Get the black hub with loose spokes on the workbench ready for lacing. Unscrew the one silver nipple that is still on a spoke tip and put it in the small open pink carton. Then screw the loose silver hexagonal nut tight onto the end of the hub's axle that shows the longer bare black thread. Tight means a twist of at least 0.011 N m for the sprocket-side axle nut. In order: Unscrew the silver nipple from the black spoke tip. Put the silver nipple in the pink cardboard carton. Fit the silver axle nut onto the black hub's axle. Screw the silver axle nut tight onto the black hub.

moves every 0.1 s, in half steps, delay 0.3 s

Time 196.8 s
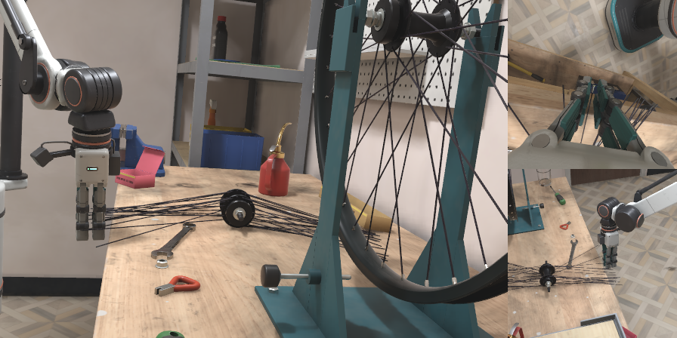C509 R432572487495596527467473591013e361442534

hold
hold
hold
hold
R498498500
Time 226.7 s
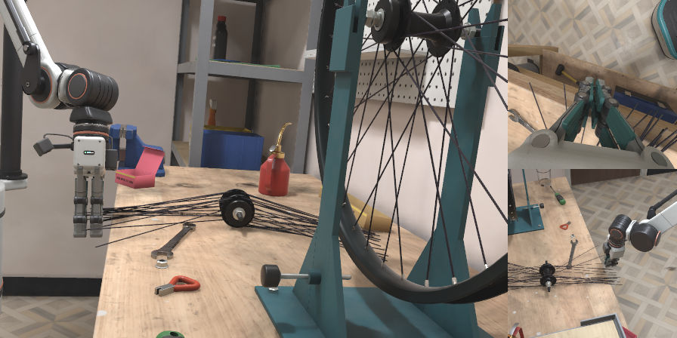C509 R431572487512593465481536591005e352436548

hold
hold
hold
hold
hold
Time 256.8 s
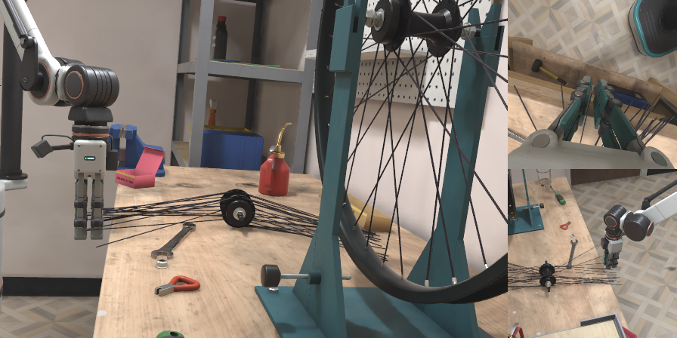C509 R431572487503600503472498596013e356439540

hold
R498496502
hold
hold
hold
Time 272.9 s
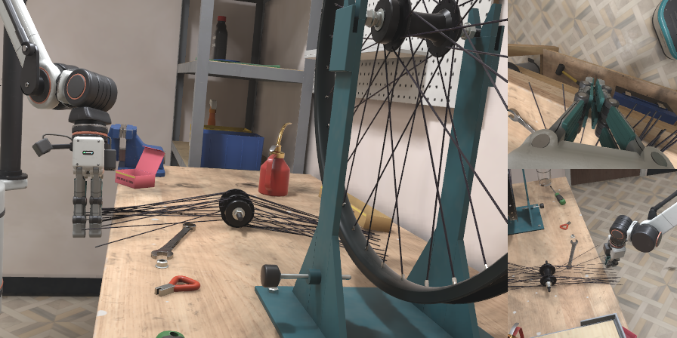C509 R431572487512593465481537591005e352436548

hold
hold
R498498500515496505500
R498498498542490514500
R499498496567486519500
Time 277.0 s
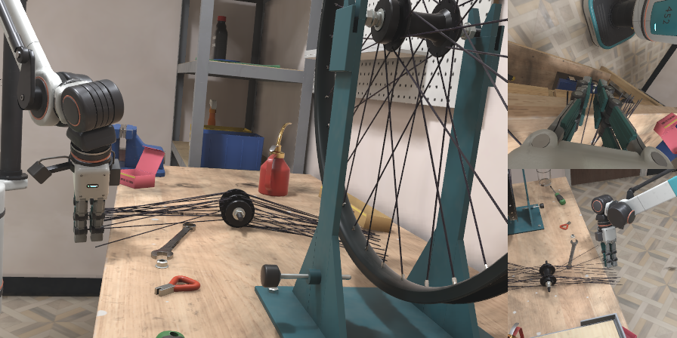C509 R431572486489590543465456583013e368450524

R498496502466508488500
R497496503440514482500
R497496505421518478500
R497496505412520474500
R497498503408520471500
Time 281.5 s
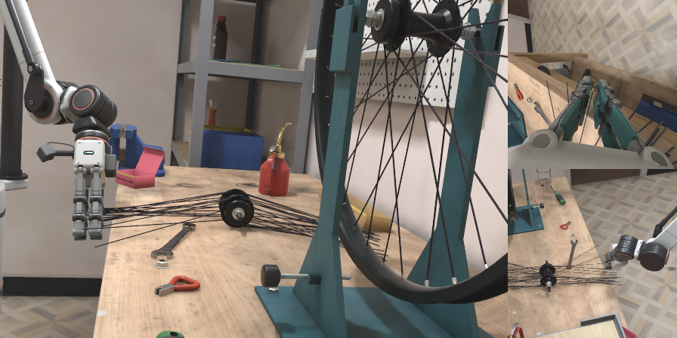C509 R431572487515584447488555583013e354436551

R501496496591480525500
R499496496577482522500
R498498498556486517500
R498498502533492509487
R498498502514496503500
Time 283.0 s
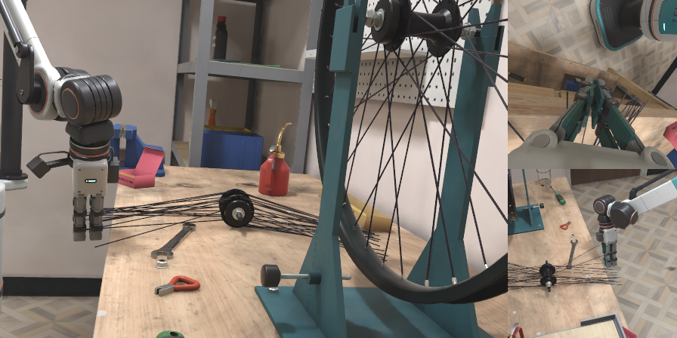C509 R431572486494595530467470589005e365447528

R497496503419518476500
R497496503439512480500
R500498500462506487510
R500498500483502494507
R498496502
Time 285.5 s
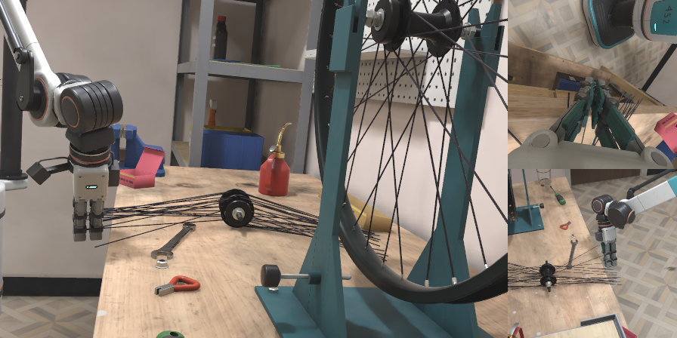C509 R431572486489590543465456583005e367450524

R497498503408520473500
R497498503417516475500
R497496503439512480500
R500496502462508487510
R500496502483504494507
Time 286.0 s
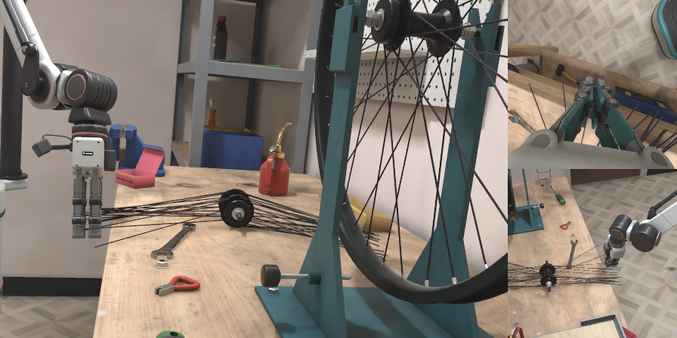C509 R431572487512593465482537591005e352436548

hold
hold
R496498499517496506500
R498500498544490514500
R499500496567486519500
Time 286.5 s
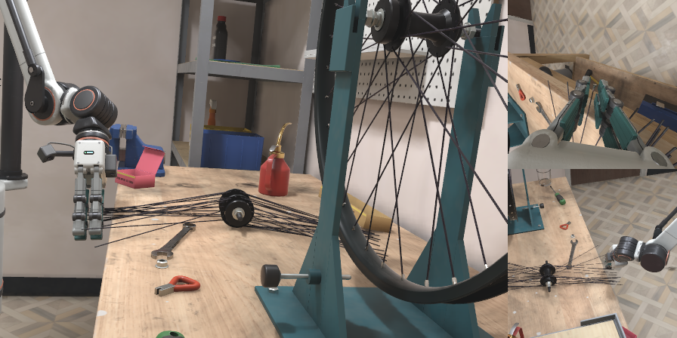C509 R431572487516580443490559580014e355436552

R499496496581482522500
R501494496587480524500
R501496496589480524500
R501498496577482522500
R499498496558486517500
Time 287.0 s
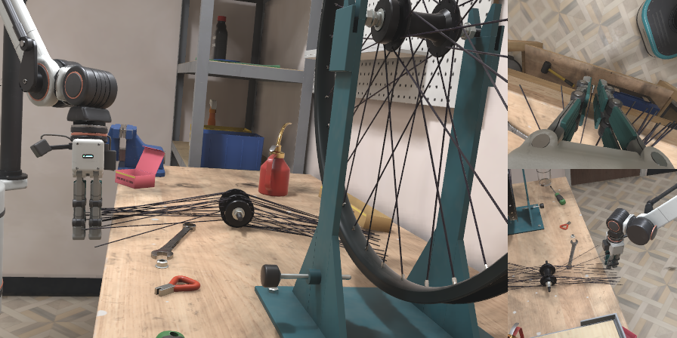C509 R431572487505600495474507596013e353437545

R498498502535492510500
R498498502
hold
R498498502500500500500
R500498500
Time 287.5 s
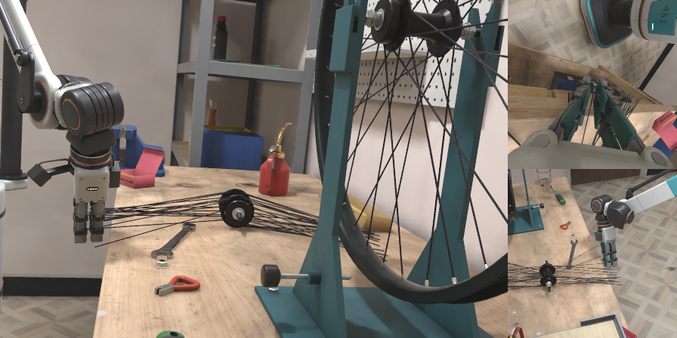C509 R431572486488588546465453581013e368450523

R500498500500500500487
hold
hold
hold
R498496502488502497500
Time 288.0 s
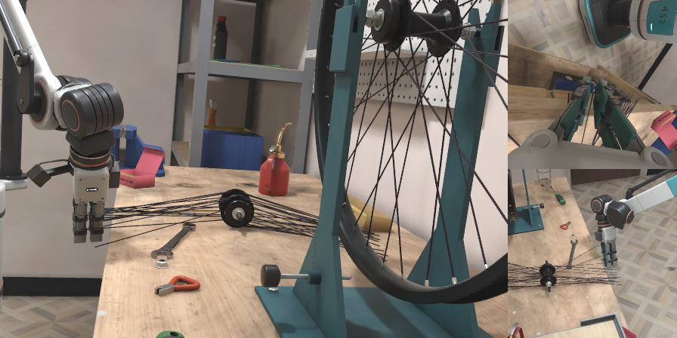C509 R431572486488588546465453581009e368451523

R498494502465508490500
R497494505440514482500
R496494507421516476500
R497496505412518474500
R497498505408520473500
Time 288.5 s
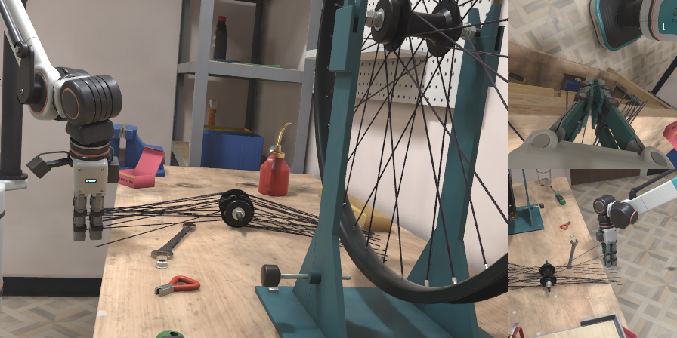C509 R431572486492593536467463587005e365447528

R499498504419518476500
R499496504439512480500
R500496502462508487510
R498496502483502494507
hold
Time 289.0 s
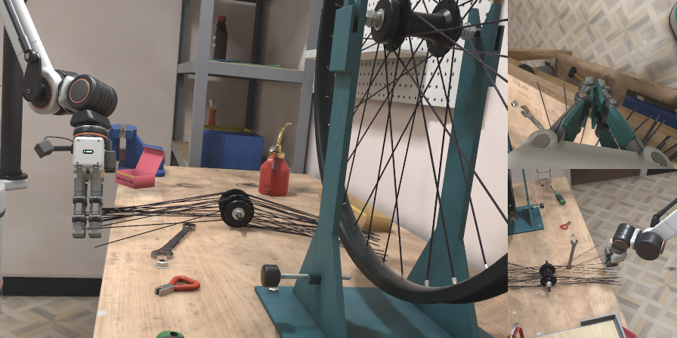C509 R431572487514588454485548587005e352435550

R496498499
R497500497515498505500
R497500497544492514500
R497498497567486519500
R499496496581482522500
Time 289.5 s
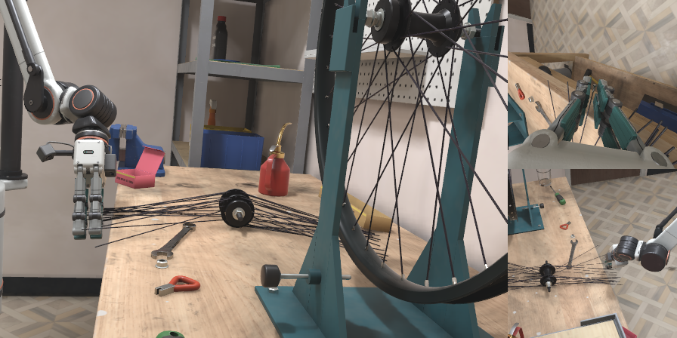C509 R431572487516582445488557581013e355436552

R501496496589480524500
R501496496591480525500
R501496496577482522500
R498498498556486517500
R496498501533492509487
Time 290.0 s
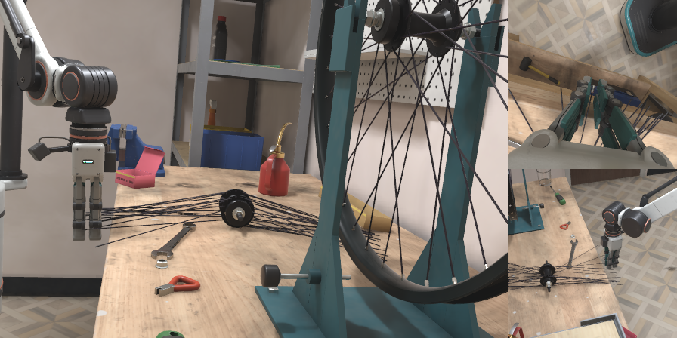C509 R431572487502600504471497596013e356439540

R498496502513496505500
hold
R500498500500500500500
hold
hold
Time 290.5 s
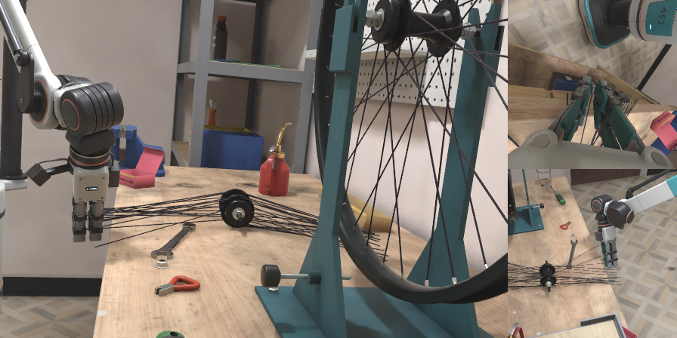C509 R431572486487588546465452581013e368451523

R498498502489504495500
R498498502465508490500
R497496505440514482500
R496496507421518476500
R497498505412520474500
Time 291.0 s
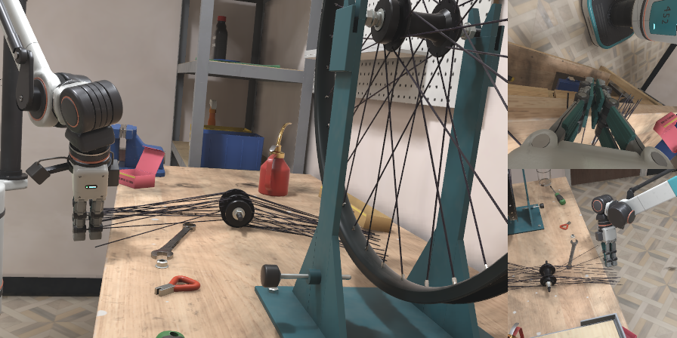C509 R431572486489589544465455583005e367450524

R497498505408520473500
R499498504417516475500
R499498504439512480500
R500496502462508487510
R498496502483502494507
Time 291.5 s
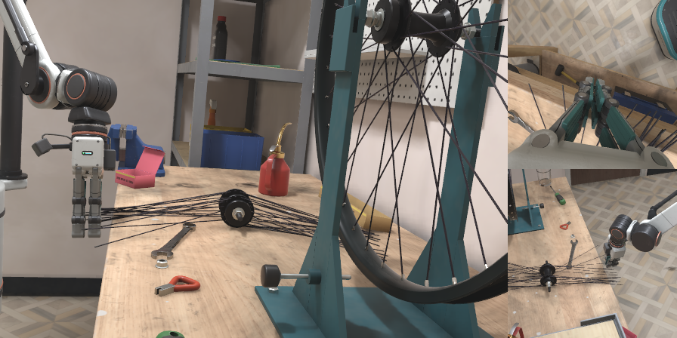C509 R430572487511593465481536591005e352436548

hold
hold
R498498500517498506500
R498500498544492514500
R499498496567486519500
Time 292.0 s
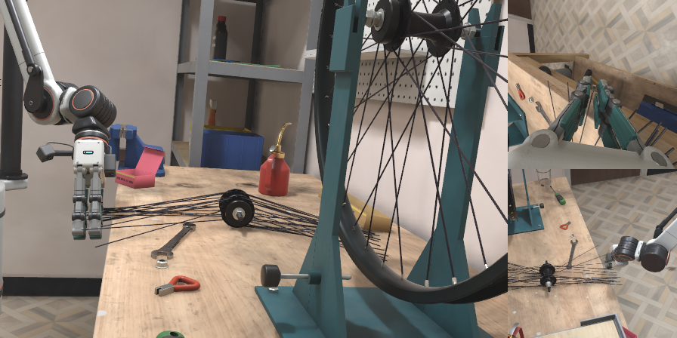C509 R431572487517581443489559580013e355436552

R499496496581482522500
R501496496589480524500
R501498496591480525500
R501498496577482522500
R498496498556486517500
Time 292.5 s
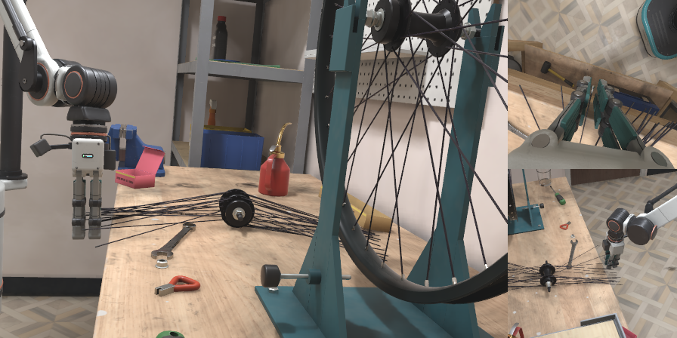C509 R431572487505600495473506596013e353437545

R496496501533492509487
R498498502514496503500
hold
hold
hold
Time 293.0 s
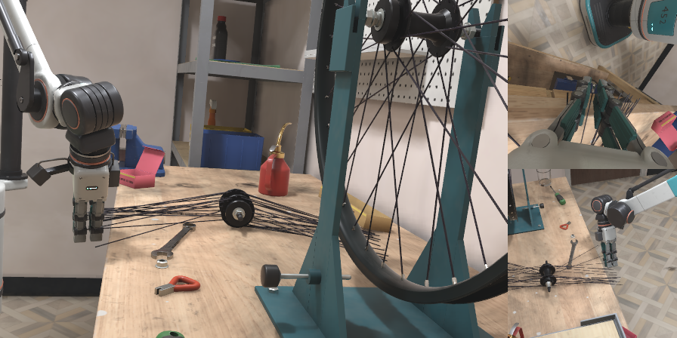C509 R431572486488588545465454581013e368450523

hold
R498498502486504497500
R498496502465510490500
R497496505440514482500
R497496505421516476500
R497496505412520474500
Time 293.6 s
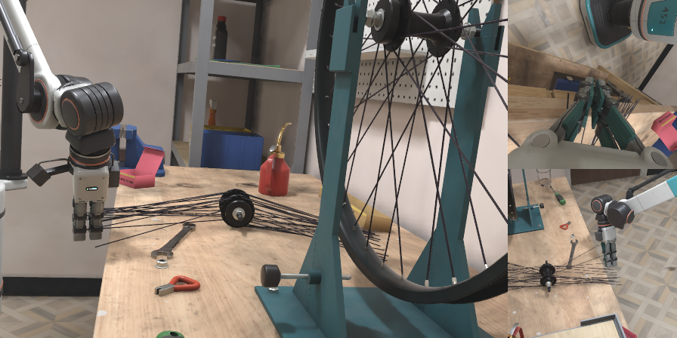C509 R431572486489589543465456583005e367450524

R497498505408520473500
R497496503417516475500
R499496504437512480500
R500498502462508487510
R498498502485504495507
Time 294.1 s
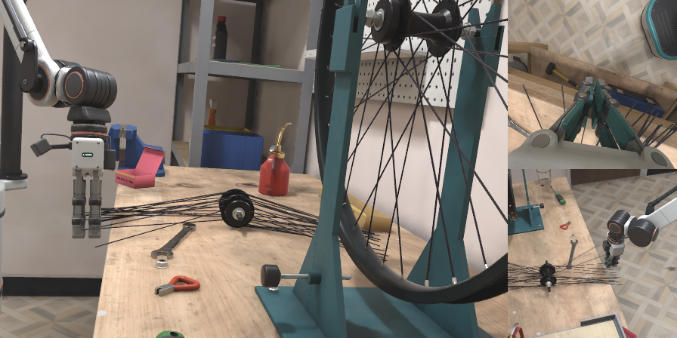C509 R431572487510596473479528594005e352436548

hold
hold
R498496500
hold
R498498500516496504500
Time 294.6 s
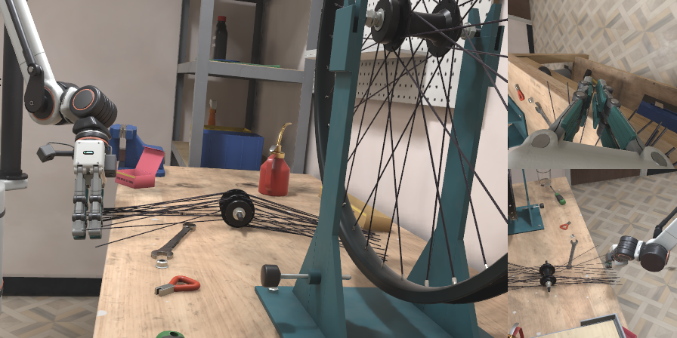C509 R431572487516581443489558580013e355436551

R498500498542490512500
R499498496567486521500
R499496496581482524500
R501496496587480524500
R501498496589480524500
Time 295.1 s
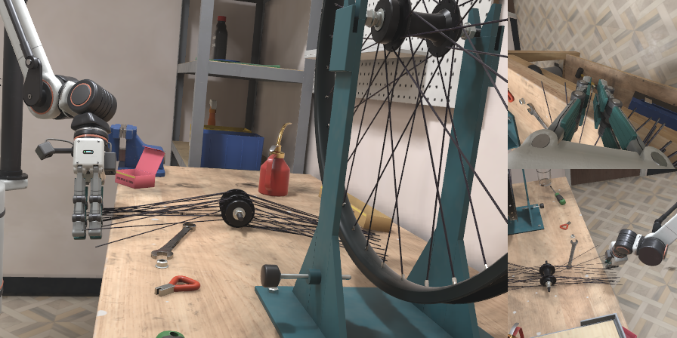C509 R431572487514589457484545588013e352435550

R501498496577482522500
R498498498558486517500
R496496499535492510500
hold
R498498502
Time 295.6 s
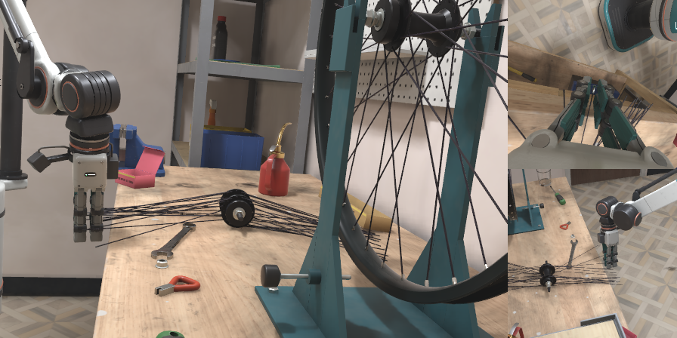C509 R431572486493594533466467588013e364446529

hold
hold
R500498500500500500487
hold
hold
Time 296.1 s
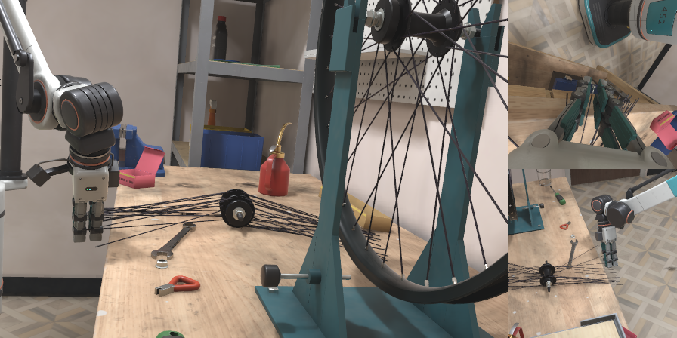C509 R431572486488588546465452581013e368451523

hold
R498498502486504497500
R498496502463508490500
R497496505440514482500
R496496507421518476500
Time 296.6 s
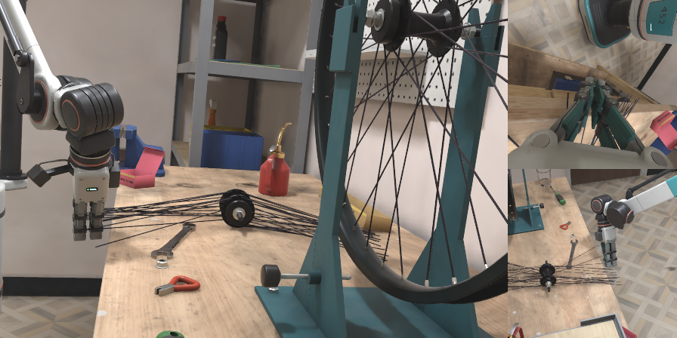C509 R431572486488588546465452581005e368451523

R495496505412520474500
R495498503410520473500
R497496503419516476500
R499496504437512480500
R500496502460508487510
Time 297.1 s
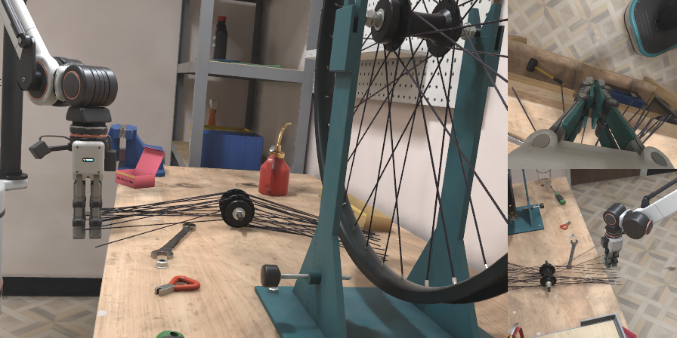C509 R431572487506599490475511596005e354437544

R498496502485504495507
R498498502498500500500
R496498499
R498498500515496505500
R498498498542492514500
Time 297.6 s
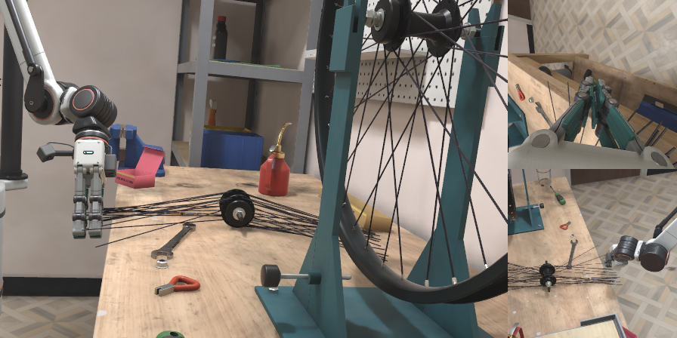C509 R431572487516581443489559580005e355436552

R501498496567486519500
R501496496583482523500
R501496496587480524500
R501498496589480524500
R499498496577482522500
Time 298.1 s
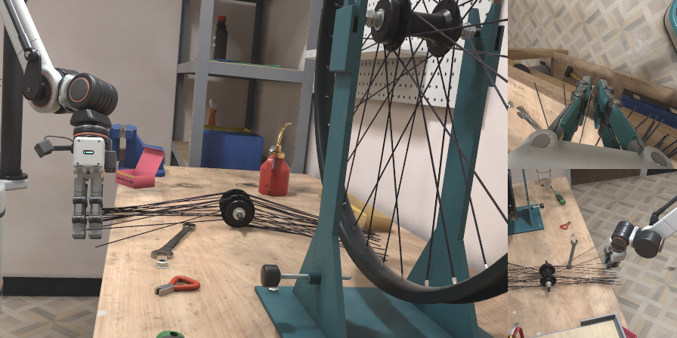C509 R431572487510595470480531593013e352436548

R499496496556488517500
R496496501533492509487
R498498502513496505500
R498498502503500503500
hold
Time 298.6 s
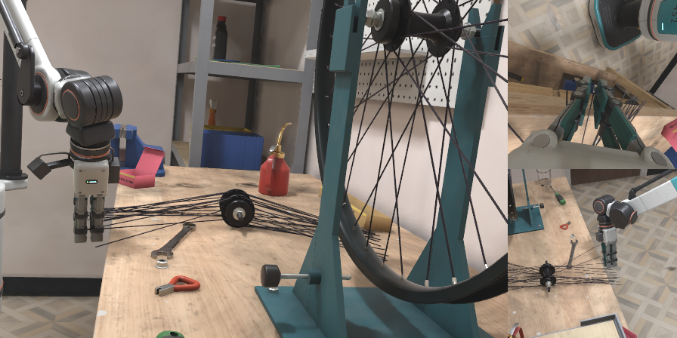C509 R431572486490591541466458584013e367449525

hold
hold
R498498500487502495500
R498498502464508488500
R497496505440514482500
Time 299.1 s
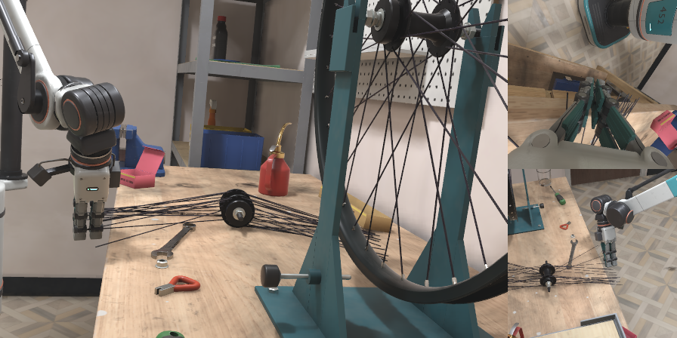C509 R431572486487588546466452581005e369451523

R496496507421518478500
R497496505412518474500
R497498505408518473500
R497498503420518474500
R499496504439512480500
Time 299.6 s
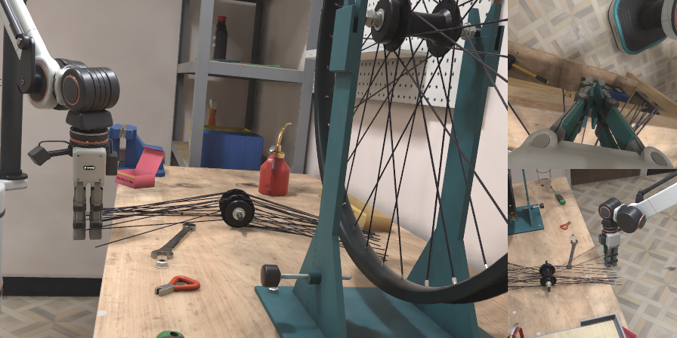C509 R431572486501600507471493595005e357440539

R500496502462508487510
R500496502483504494507
hold
R496498499
R497500497517496506500
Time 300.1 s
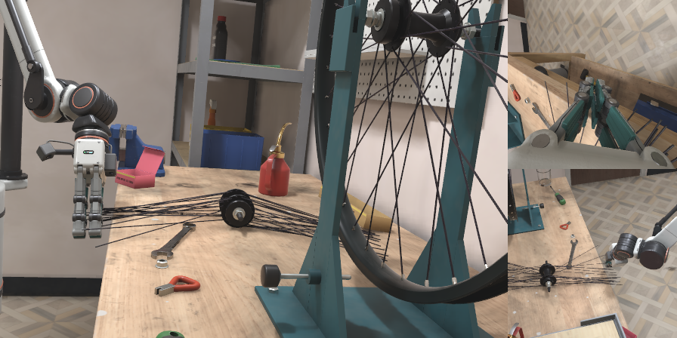C509 R431572487515583447488555582005e355436551

R498500498544490514500
R498498498567486519500
R499496496581482522500
R501496496587480524500
R501496496589480524500
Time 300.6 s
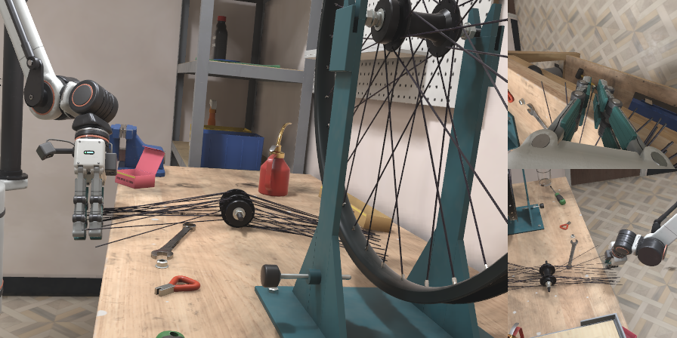C509 R431572487513589457484545588013e353436550

R501496496577482522500
R498498498558488517500
R498498502535492510487
R498496502
hold
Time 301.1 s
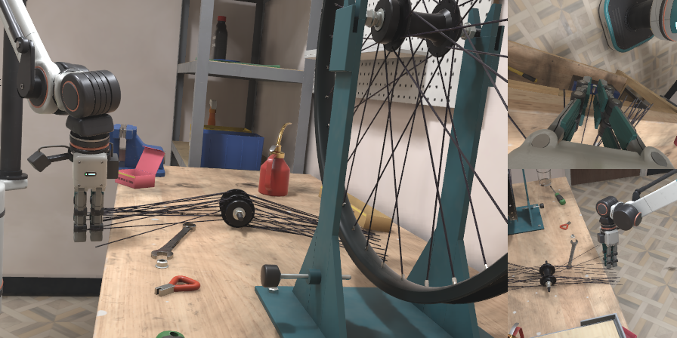C509 R431572486493594532466467588013e364446529

hold
R498500500488504497500
R498498502465508490500
R497496505440514482500
R497496505421518476500
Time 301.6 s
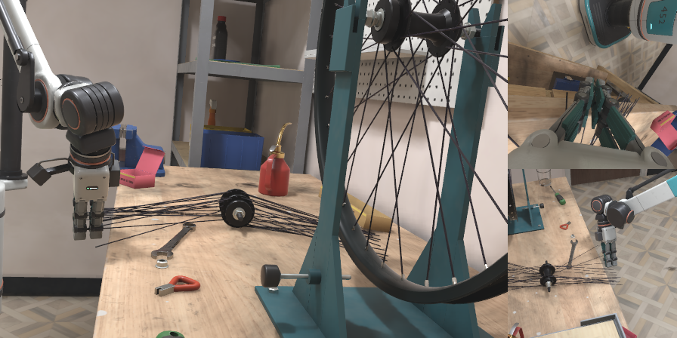C509 R431572486488588546465453581005e368451523

R497496505412518474500
R497498505408520473500
R497496503417518475500
R500496502437512480500
R500496500462506487510
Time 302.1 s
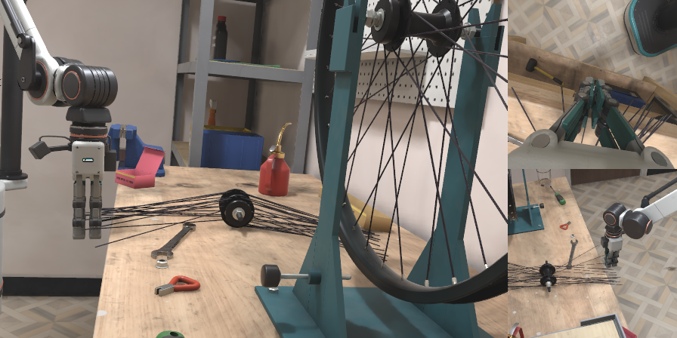C509 R431572487506599491474511596005e354437544

R498496502485502495507
hold
R498498502500500500500
R498498500
hold
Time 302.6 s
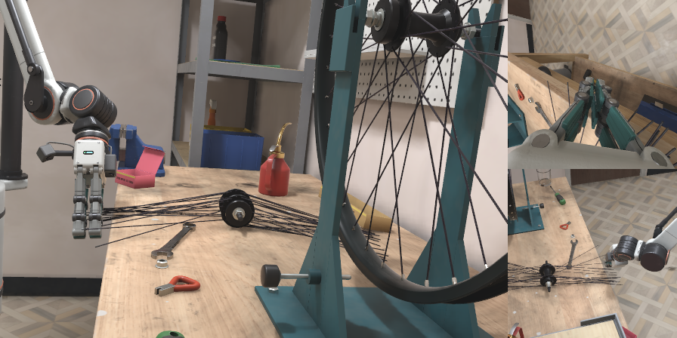C509 R431572487516581443489559580005e355436551

hold
hold
R498498500515498505500
R498498498542492514500
R499498496567486519500
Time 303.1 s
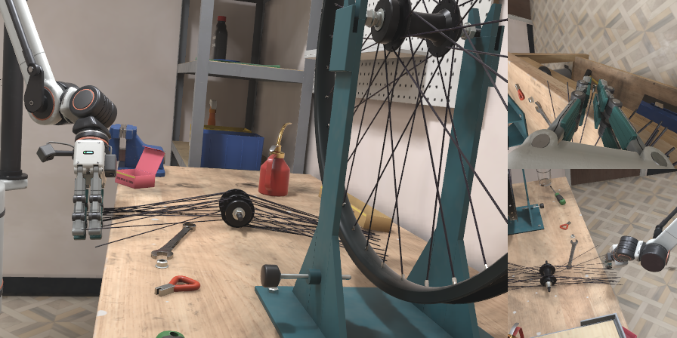C509 R431572487516581443489559580013e355436552

R501498496583482523500
R501496496587480524500
R501496496589480524500
R499496496577482522500
R499498496556488517500
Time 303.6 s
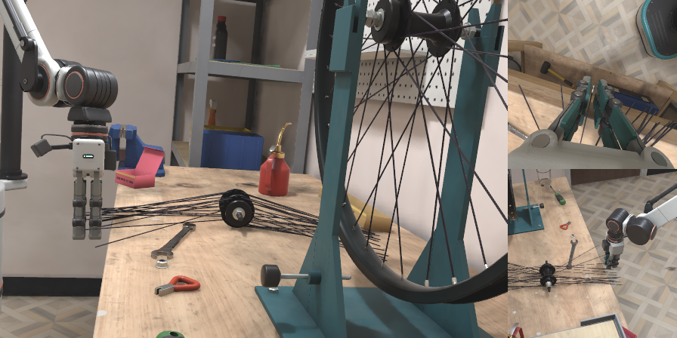C509 R431572487504600495473506596013e354437545

R498498502533492509500
R498498502514496503500
R498498502
hold
hold
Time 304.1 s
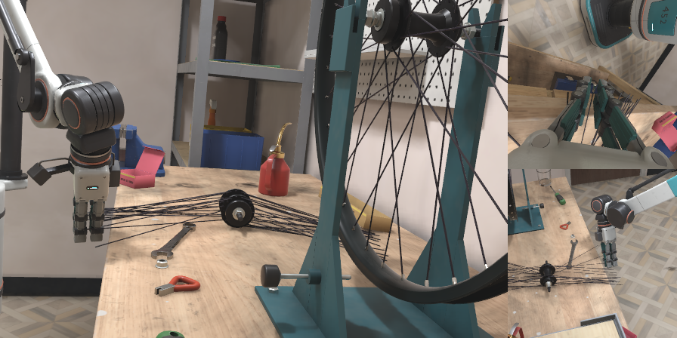C509 R431572486488588546465453581013e368450524

R500498500500500500487
hold
hold
hold
hold
hold
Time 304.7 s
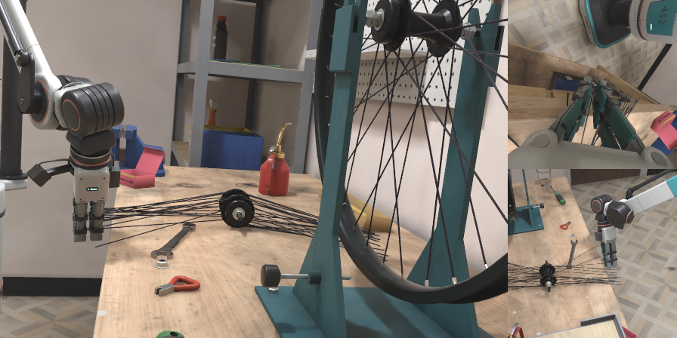C509 R431572486487588546465453581010e368451523

R498496502488504497500
R498496502465508490500
R497496503440512482500
R497496505421518476500
R497496505412520474500
R497498505408520473500
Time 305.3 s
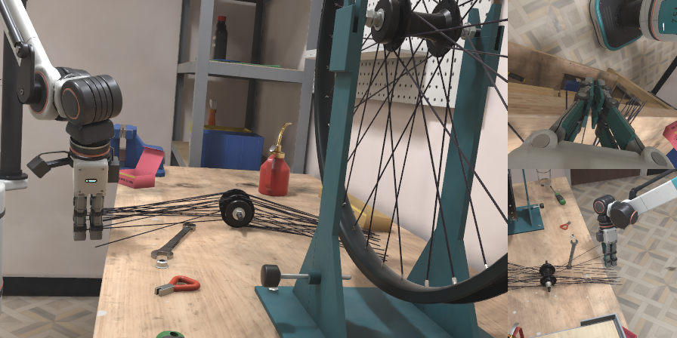C509 R431572486493595530467469589005e365447528

R497498503417516475500
R497496503439512480500
R500496502462508487510
R500496502483502494507
hold
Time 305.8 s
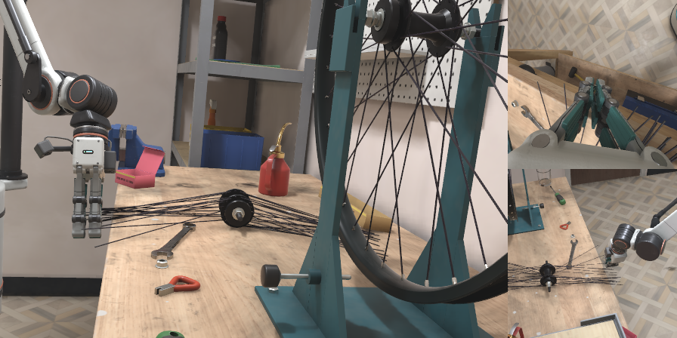C509 R431572487514587454485548586005e352435550

R496498499
hold
hold
R496498499515498505500
R496498499544492514500
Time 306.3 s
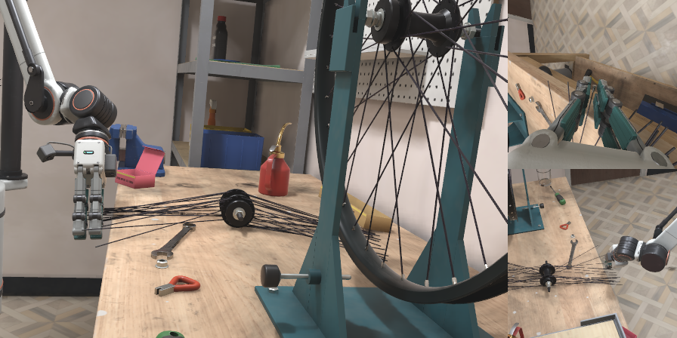C509 R431572487517581443489559580013e355436552

R498498498567486519500
R499496496581482522500
R501496494589480524500
R501498494591480525500
R501498496577482522500
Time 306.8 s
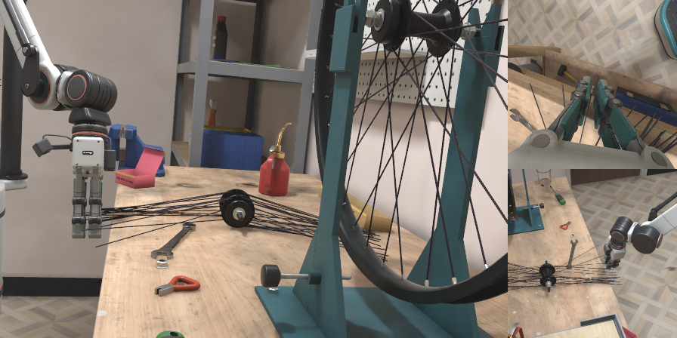C509 R431572487511595470480532593013e352436548

R498496498556486517500
R496496501533492509487
R498498502514498503500
R498498502504500501500
hold
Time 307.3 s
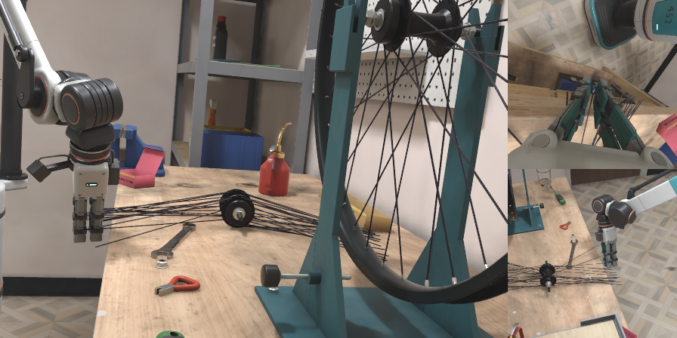C509 R431572486488589543465455583013e367449525

hold
hold
R500498500486502497500
R500496502463508490500
R497496505440514482500
